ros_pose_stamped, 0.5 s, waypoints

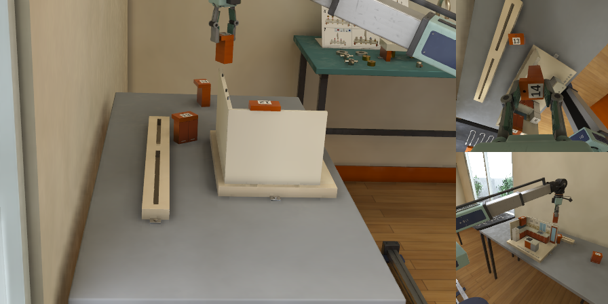R 764 -375 283, 0 0 -100, -84 -55 0, 40. Camera 896 1551 717, -8 -93 -37, -100 6 5
pose: {position: {x: 0.7635, y: -0.3748, z: 0.2826}, orientation: {x: -0.880, y: 0.475, z: 0.000, w: 0.001}}
gripper: {position: 0.0400}

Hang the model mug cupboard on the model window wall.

pose: {position: {x: 0.7458, y: -0.3371, z: 0.2774}, orientation: {x: -0.752, y: 0.659, z: -0.001, w: 0.000}}
gripper: {position: 0.0003}
